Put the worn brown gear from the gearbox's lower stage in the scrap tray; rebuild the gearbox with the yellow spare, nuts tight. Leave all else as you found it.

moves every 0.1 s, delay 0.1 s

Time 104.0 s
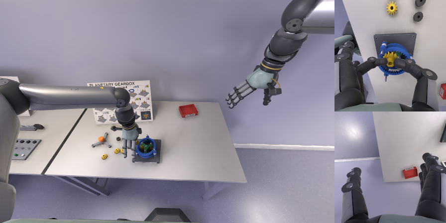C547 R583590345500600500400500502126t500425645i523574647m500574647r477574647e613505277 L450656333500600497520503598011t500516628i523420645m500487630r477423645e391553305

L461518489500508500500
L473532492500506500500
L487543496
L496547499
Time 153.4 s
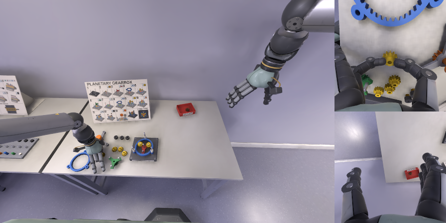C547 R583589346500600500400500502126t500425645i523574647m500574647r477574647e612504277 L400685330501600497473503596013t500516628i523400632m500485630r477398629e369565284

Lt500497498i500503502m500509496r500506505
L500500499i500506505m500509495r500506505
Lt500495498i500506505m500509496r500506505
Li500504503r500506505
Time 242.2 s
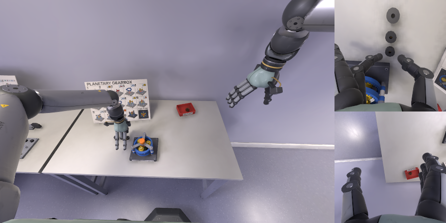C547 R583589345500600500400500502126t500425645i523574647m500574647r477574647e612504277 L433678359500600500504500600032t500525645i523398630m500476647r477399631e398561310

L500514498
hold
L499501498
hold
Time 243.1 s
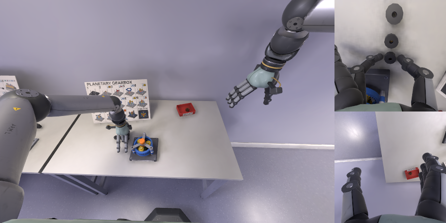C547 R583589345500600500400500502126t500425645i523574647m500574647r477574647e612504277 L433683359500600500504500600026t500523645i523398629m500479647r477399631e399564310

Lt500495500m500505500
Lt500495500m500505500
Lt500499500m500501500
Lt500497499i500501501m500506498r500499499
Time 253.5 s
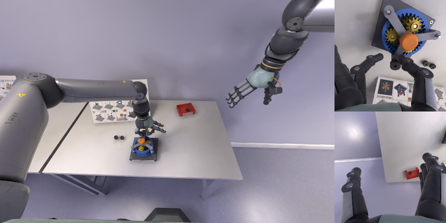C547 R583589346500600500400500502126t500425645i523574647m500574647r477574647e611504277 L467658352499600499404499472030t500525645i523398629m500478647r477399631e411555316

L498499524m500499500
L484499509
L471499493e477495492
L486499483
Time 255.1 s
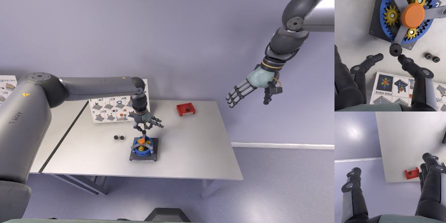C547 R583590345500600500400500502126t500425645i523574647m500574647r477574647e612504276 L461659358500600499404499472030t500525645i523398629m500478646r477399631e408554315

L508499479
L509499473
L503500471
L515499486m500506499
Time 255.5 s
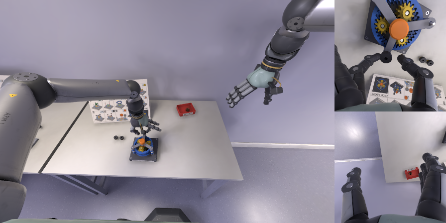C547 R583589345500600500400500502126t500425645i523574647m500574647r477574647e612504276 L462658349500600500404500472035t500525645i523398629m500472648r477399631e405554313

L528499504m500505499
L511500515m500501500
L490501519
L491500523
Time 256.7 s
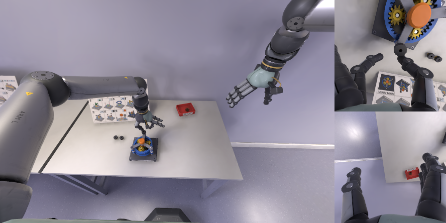C547 R583589345500600500400500502126t500425645i523574647m500574647r477574647e612504277 L467658360500600500404500473030t500525645i523398629m500477647r477399631e416555318

L499500499
L499500498
hold
hold
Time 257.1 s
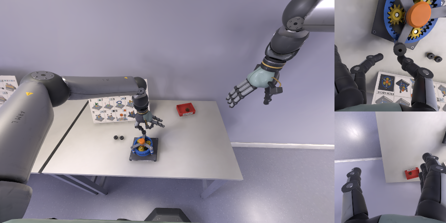C547 R583589345500600500400500502126t500425645i523574647m500574647r477574647e612504276 L467658360500600499404500473030t500525645i523398629m500477647r477399631e415555317

L496499498
L480499494
L468498489
L485498484
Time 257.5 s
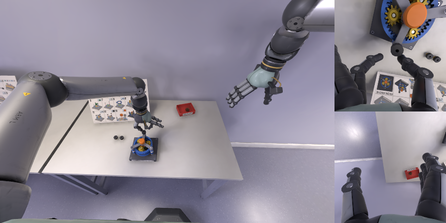C547 R583589345500600500400500502126t500425645i523574647m500574647r477574647e611504276 L462658358500600499404500472030t500525645i523398629m500477647r477399631e408554315

L508499481
L511500474
L503500470
L514499484m500506498
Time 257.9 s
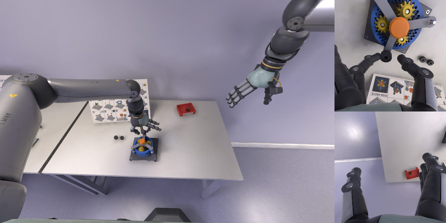C547 R583589345500600500400500502126t500425645i523574647m500574647r477574647e612504276 L462658350500600500404500472035t500525645i523398629m500472648r477399631e405555313

L528499502m500505499e529500512
L513500514m500501500
L491500520
L490500523
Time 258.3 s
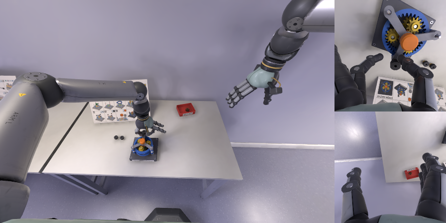C547 R583589346500600500400500502126t500425645i523574647m500574647r477574647e611504277 L467659352500600499404499473030t500525645i523398629m500477647r477399631e411555317

L498499525
L486499511
L471499495
L485499484
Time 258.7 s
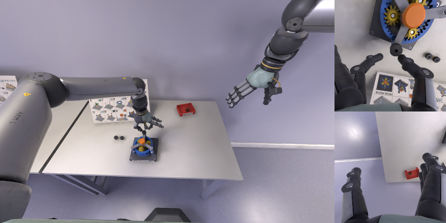C547 R583590345500600500400500502126t500425645i523574647m500574647r477574647e612504276 L462659358500600499404499472030t500525645i523398629m500477647r477399631e409555315

L508499479
L510499474
L502500471m500504499e492498497
L513500485m500506498
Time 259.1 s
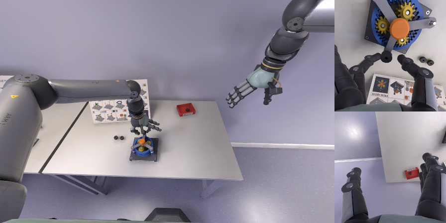C547 R583589345500600500400500502126t500425645i523574647m500574647r477574647e612504276 L462658350500600500404500472034t500525645i523398629m500473648r477399631e405554313

L528499503m500504499
L514499514m500501500
L492500519
L489500523
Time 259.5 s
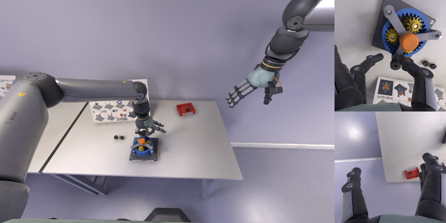C547 R583589346500600500400500502126t500425645i523574647m500574647r477574647e611504277 L468658352500600499404499473030t500525645i523398629m500478647r477399631e411555316

L497499526
L486499512
L471500494
L485499483
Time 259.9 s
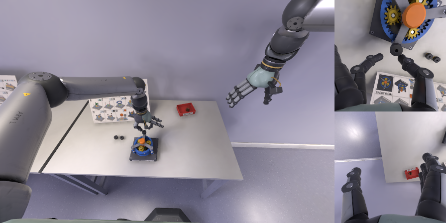C547 R583589345500600500400500502126t500425645i523574647m500574647r477574647e611504276 L460658358500600499404500473030t500525645i523398629m500477647r477399631e408555315

L508499479e499499500
L510499474e498499500
L502499471e491499497
L513499485m500506498
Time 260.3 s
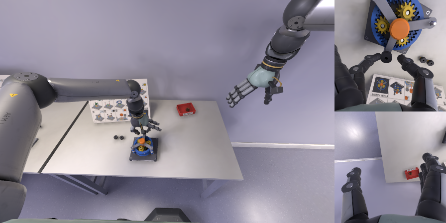C547 R583589345500600500400500502126t500425645i523574647m500574647r477574647e612504276 L462658350500600500404500472035t500525645i523398629m500472648r477399631e405554313

L528500503m500504499
L514500514m500501500
L491500519
L489500523
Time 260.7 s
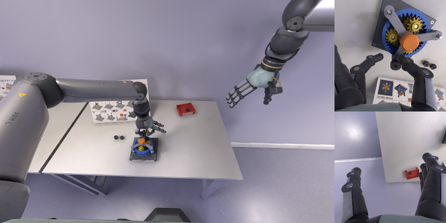C547 R583589346500600500400500502126t500425645i523574647m500574647r477574647e611504277 L468658352500600499404499473030t500525645i523398629m500477647r477399631e411555316

L497499526
L486499511
L471499494
L484499484e482497494
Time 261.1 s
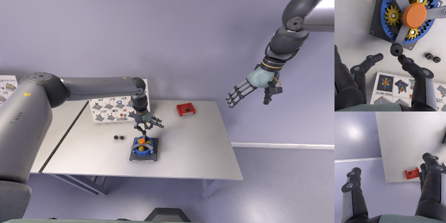C547 R583589345500600500400500502126t500425645i523574647m500574647r477574647e612504276 L462659358500600499404499472030t500525645i523398629m500477647r477399631e409555315

L507499479e498498501
L509499474e497499500
L502500471
L514500485m500506498
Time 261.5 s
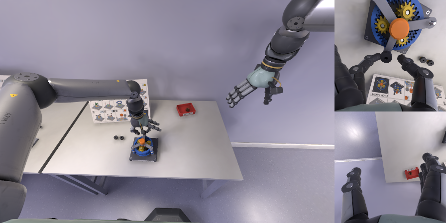C547 R583589345500600500400500502126t500425645i523574647m500574647r477574647e612504276 L462659350500600500404500472035t500525645i523398629m500472648r477399631e405554313

L528499503m500504499
L513500514m500501500
L491500519
L490499523
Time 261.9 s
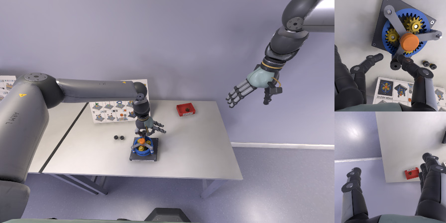C547 R583589346500600500400500502126t500425645i523574647m500574647r477574647e611504277 L468659352500600499404499473030t500525645i523398629m500477647r477399631e411555316

L497498526
L486499511
L471499494
L484499484e482497494
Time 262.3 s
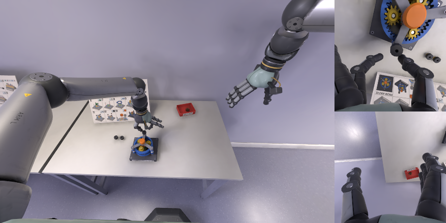C547 R583589345500600500400500502126t500425645i523574647m500574647r477574647e612504276 L462659358500600499404499472030t500525645i523398629m500477647r477399631e409555315

L508499480e500499500
L509499474e497499500
L503500469m500502499
L514500484
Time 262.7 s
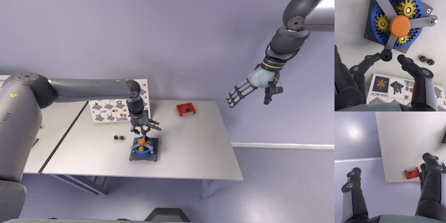C547 R583589345500600500400500502126t500425645i523574647m500574647r477574647e612504276 L462659350500600500404500472036t500525645i523398629m500471648r477399631e405554313

L529500502m500505499
L515500514m500501500
L490500519
L489499523
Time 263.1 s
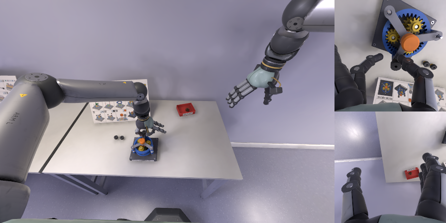C547 R583589346500600500400500502126t500425645i523574647m500574647r477574647e611504277 L468659352500600499404499473030t500525645i523398629m500477647r477399631e411555317

L500498527
L505499517
L504499506
hold
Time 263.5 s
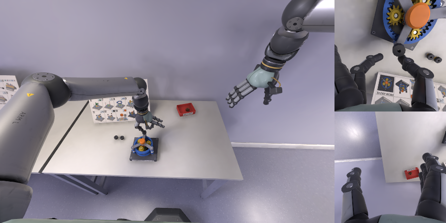C547 R583589345500600500400500502126t500425645i523574647m500574647r477574647e612504276 L468659360500600499404500472030t500525645i523398629m500477647r477399631e416556317

hold
hold
hold
L479499493
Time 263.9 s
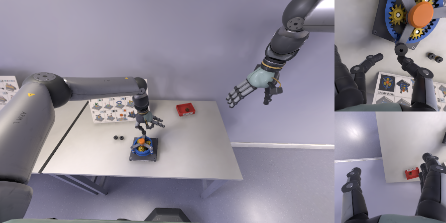C547 R583589345500600500400500502126t500425645i523574647m500574647r477574647e612504277 L468659360500600500404500473030t500525645i523398629m500477647r477399631e416556318

L464499486e468495490
L482499482
L508499479
L511499473
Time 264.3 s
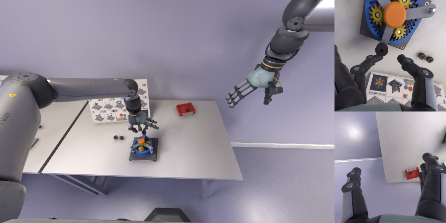C547 R583589345500600500400500502126t500425645i523574647m500574647r477574647e613504276 L460658356500600501404500472030t500525645i523398629m500477647r477399631e408554314

L507500465
L516500477m500507498
L529498501m500507498
L514500514m500502500
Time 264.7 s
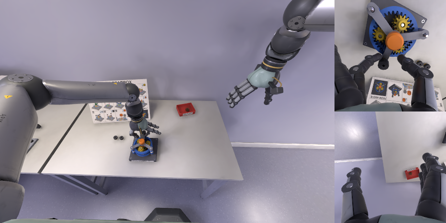C546 R583588345500600500400500502126t500425645i523574647m500574647r477574647e612504277 L466658348500600500404500472031t500525645i523398629m500476647r477399631e410555316

L490501520
L489501524e507498503
L497499525e515497506
L486498510
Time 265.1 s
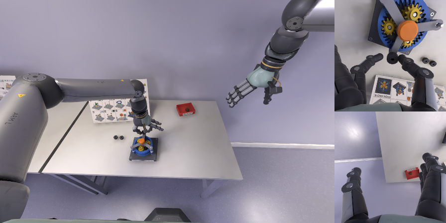C547 R583589346500600500400500502126t500425645i523574647m500574647r477574647e612504276 L466659357500600499404500472032t500527645i523398629m500477647r477399631e414555317

L471498493
L485499483
L507499480
L510500473
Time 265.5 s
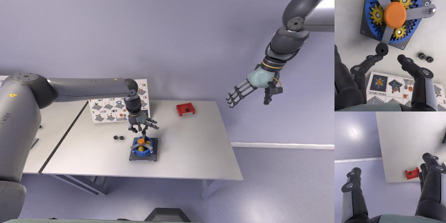C547 R583589345500600500400500502126t500425645i523574647m500574647r477574647e613504276 L461658356500600501404500471029t500525645i523398629m500478647r477399631e408554314

L507500464
L522500468m500500499
L537500477
L516496505496502500500m500506498e527499511
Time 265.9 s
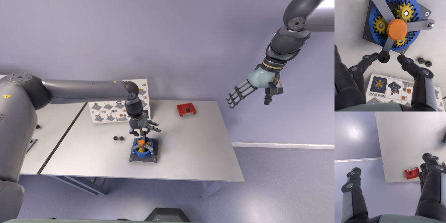C547 R583589344500600500400500502126t500425645i523574647m500574647r477574647e613504273 L466659347500600500404500471033t500525645i523398629m500474647r477399631e410555313

L488500517492501500500m500502500e515499505
L482503516494501500500
L490503507
L497500500499500500500
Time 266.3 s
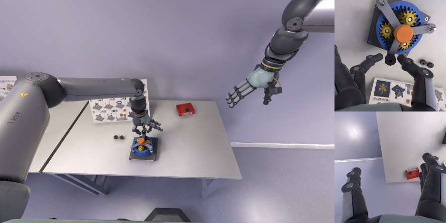C547 R583589346500600500400500502126t500425645i523574647m500574647r477574647e611504277 L464659354500600492404498473030t500525645i523398629m500477647r477399631e412555317

hold
hold
hold
hold
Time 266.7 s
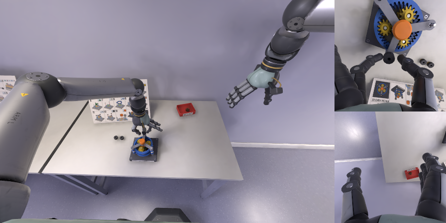C547 R583589345500600500400500502126t500425645i523574647m500574647r477574647e612504277 L464659353500600492404497473030t500525645i523398629m500477647r477399631e413555317

L499501502
hold
L500500499
hold
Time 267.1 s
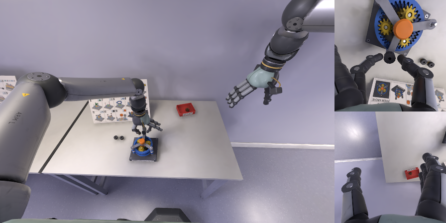C547 R583589345500600500400500502126t500425645i523574647m500574647r477574647e612504276 L464659354500600492404497473030t500525645i523398629m500477647r477399631e413555316

hold
hold
Lt500496500m500504500
Lt500495500m500506500
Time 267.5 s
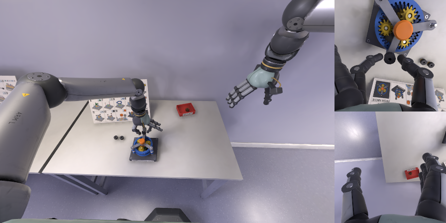C547 R583589345500600500400500502126t500425645i523574647m500574647r477574647e612504277 L464659354500600492404497473030t500525645i523398629m500477647r477399631e413555317

Lt500495500
L499499499t500495500m500501500
Lt500499500m500503499
Lt500490497i500503502m500517494r500501500
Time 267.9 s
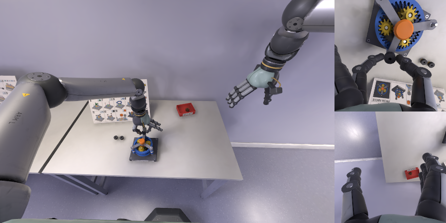C547 R583589345500600500400500502126t500425645i523574647m500574647r477574647e612504276 L464659354500600492404497473023t500520645i523398629m500479647r477399631e413555317

Lt500482492i500506505m500531485r500503503
Lt500475487i500506505m500540477r500506505
L499499499500511499500i500506505m500538478r500506505
L499499499500532497500t500475488i500506505m500538478r500506505
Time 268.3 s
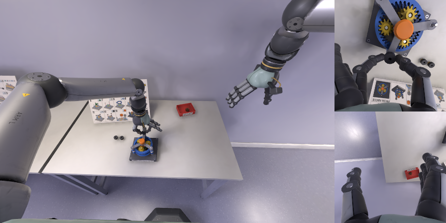C547 R583589345500600500400500502126t500425645i523574647m500574647r477574647e612504276 L464659354500600492403497474019t500519644i523403634m500482646r477403634e413555317

L499498499500547496500i500507505r500506504
L500498500501551496500t500476489i500507504m500538479e508485502
L500498501501551496500i500507504r500503502
L500498500500552496500i500507504r500505503
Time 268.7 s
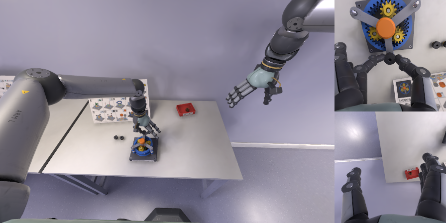C547 R583589345500600500400500502126t500425645i523574647m500574647r477574647e612504277 L464659354500600492408503540018t500518644i523411639m500482646r477410639e415549317

L499498499500544497500i500507504r500505503
L499499498500480501500i500507504
Li500507503r500503502
L499499498500485501500
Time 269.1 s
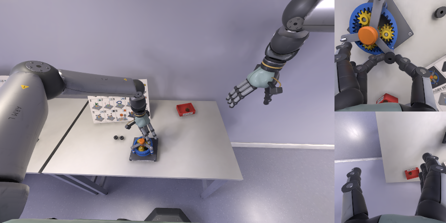C547 R583589345500600500400500502126t500425645i523574647m500574647r477574647e612504276 L464659354500600492415504552017t500518644i523419643m500483646r477415642e414550317

hold
Lr500500499
Lt500488495m500520491r500499500
Lt500499500i500499500m500501500
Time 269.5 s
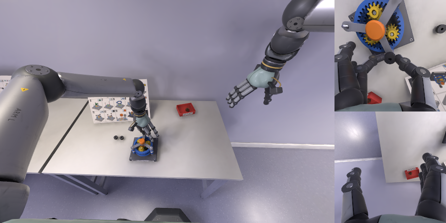C547 R583589345500600500400500502126t500425645i523574647m500574647r477574647e612504276 L464659354500600492414504550017t500518644i523423645m500483646r477417643e415550317

Lt500501500m500499500
hold
Lt500501500
Lm500500499r500501500
Lt500505500i500499499m500496500r500499499
Lt500506500i500488493m500494500r500492495
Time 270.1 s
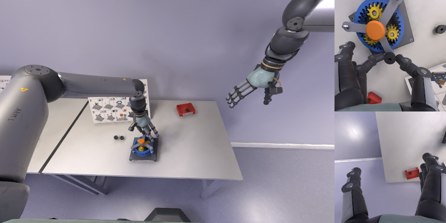C547 R583589345500600500400500502126t500425645i523574647m500574647r477574647e612504276 L464659354500600492413504550023t500521645i523422645m500480646r477416643e415550317

Lt500507500i500486492r500489493
Lt500503500i500486492m500498500r500490493
L499493499i500489493r500494495e502494500
L499482499i500490493r500496497e500486499
